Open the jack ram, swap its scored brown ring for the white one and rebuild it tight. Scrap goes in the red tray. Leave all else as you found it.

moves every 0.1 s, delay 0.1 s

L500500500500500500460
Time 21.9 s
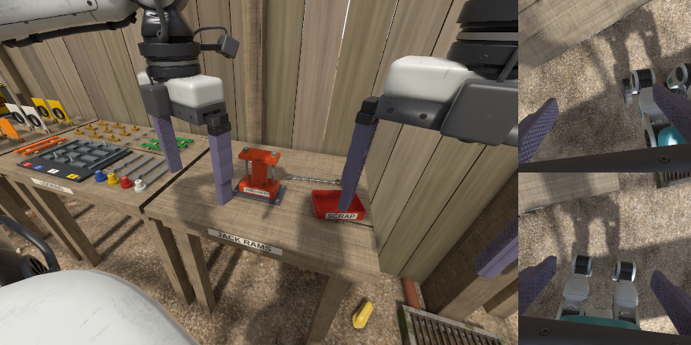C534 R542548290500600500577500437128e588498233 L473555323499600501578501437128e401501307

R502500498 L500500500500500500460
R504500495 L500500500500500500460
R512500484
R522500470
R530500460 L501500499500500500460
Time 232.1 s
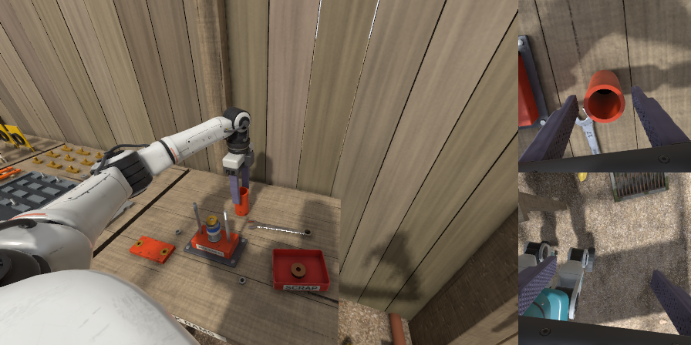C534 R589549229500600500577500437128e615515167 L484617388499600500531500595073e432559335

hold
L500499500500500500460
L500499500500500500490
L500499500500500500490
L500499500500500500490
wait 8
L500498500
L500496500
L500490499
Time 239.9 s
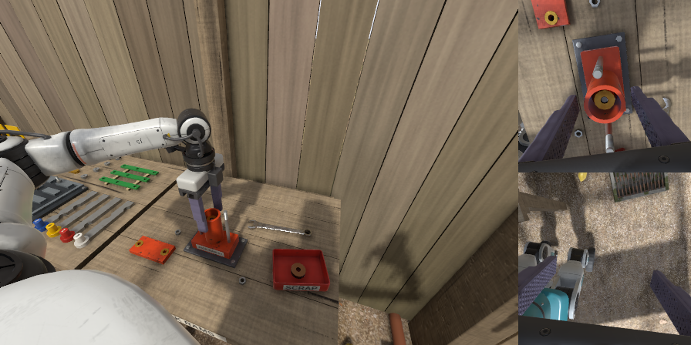C534 R589549229500600500577500437128e615515167 L466607351500600500531500595072e398544319

hold
L500501500
hold
L500501499
hold
L500500500
L500500500500500500504
L500499500
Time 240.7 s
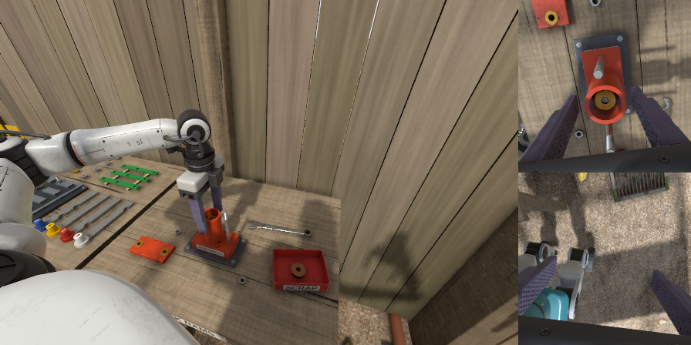C534 R589549229500600500577500437128e615515167 L466607351500600500531500595072e398544319

L500496500500501501500
L499484500
L498471500500500500500
L489465500
L478466498
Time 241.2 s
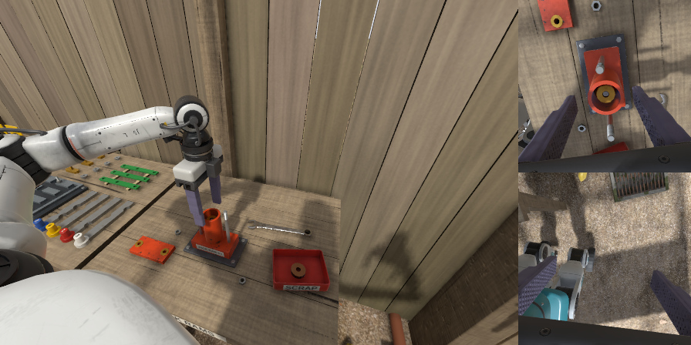C534 R589549229500600500577500437128e615515167 L464596351500600500532500595076e398543319

L464479497
L453497496
L452517495e470476459
L456533495e477479462
L459542496500499500500e484482468
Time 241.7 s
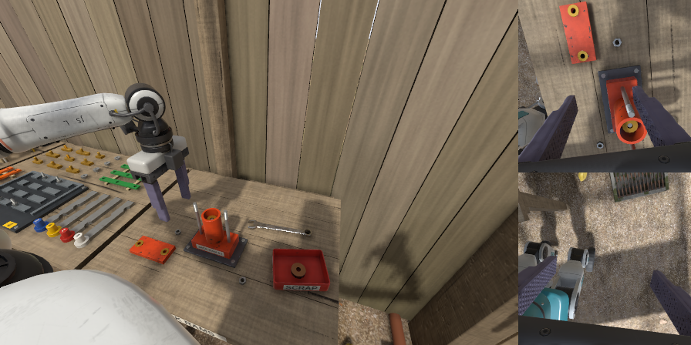C534 R589549229500600500577500437128e615515167 L441598348500600500532500595076e384531300

L460546497e489486475
L463546497
L465544497
L474535498
L484525498
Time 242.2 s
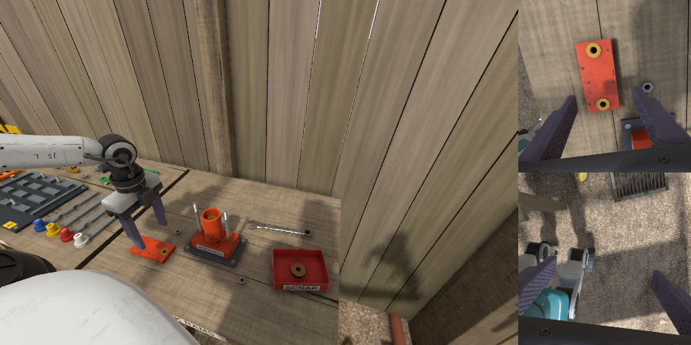C534 R589549229500600500577500437128e615515167 L422622346500600499531501595076e381525292

L492514499
L498506500
hold
hold
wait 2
L500503500
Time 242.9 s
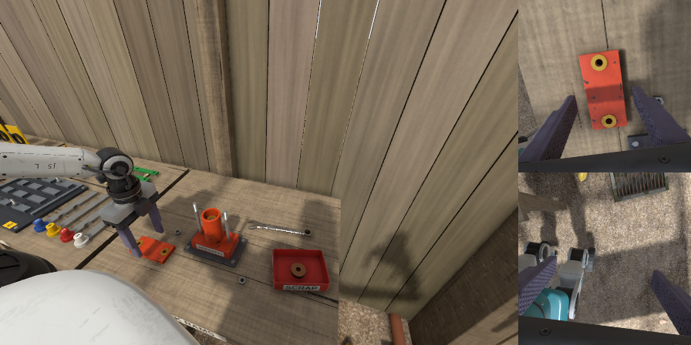C534 R589549229500600500577500437128e615515167 L420626346500600500531500595076e381525292

L500508500
L499515500
L500520500
L500516499
L500508500501500500460
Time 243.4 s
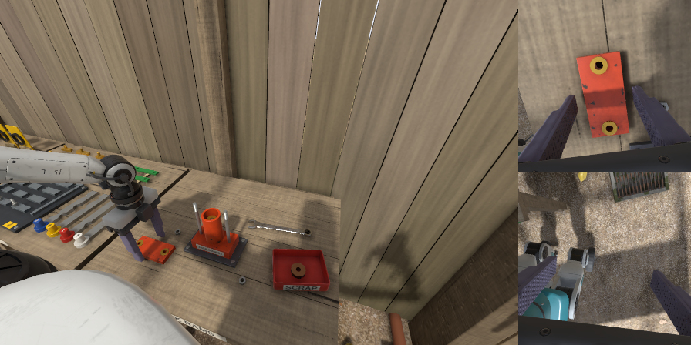C534 R589549229500600500577500437128e615515167 L420633346500600500531501595076e382527295

L500502500501500500460
L500500500500500500460
L500500500500500500460
L500500500500500500490
L500500500500500500490
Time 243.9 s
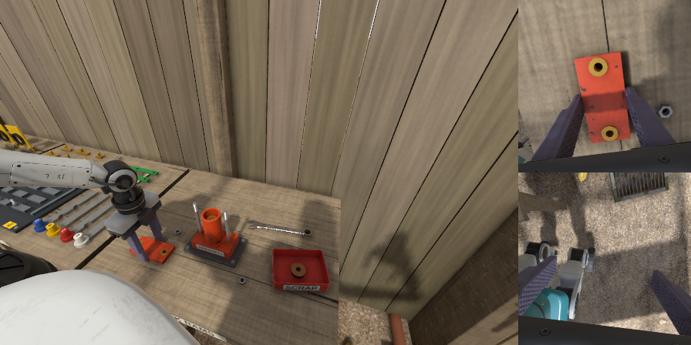C534 R589549229500600500577500437128e615515167 L420635346500600500531500595056e382527295

L500500500500500500490
hold
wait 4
L500498500
L501491500
L503482501
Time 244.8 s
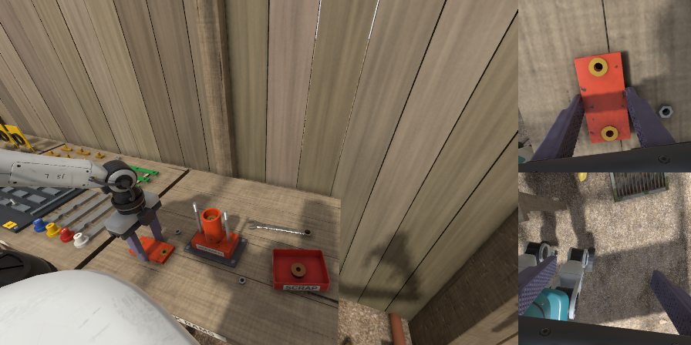C534 R589549229500600500577500437128e615515167 L420634346500600500531500595056e382527294

L508470501e496499491
L512459501
L518454502
L523453503
L526453503
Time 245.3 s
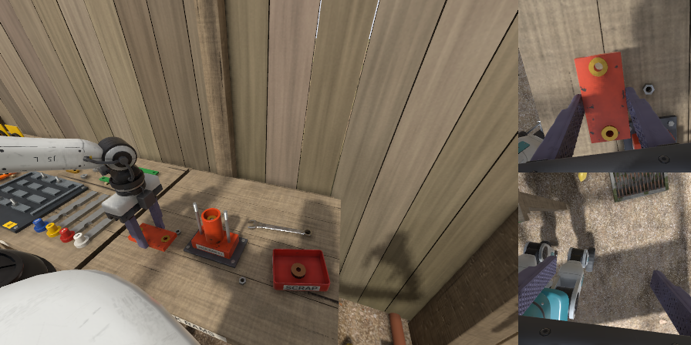C534 R589549229500600500577500437128e615515167 L426615347499600500531500595056e381526292

L527453502
L529455502
L530459503
L535467504
L540476504500501499500
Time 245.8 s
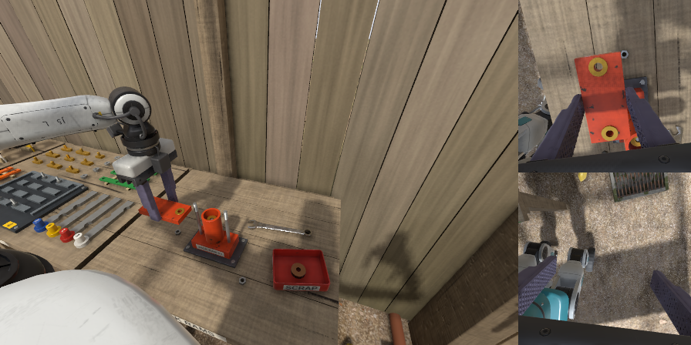C534 R589549229500600500577500437128e615515167 L442592348499600500531500595056e386532303

L544486504
L544495504
L537503503500500500500
L527506502
L515507501
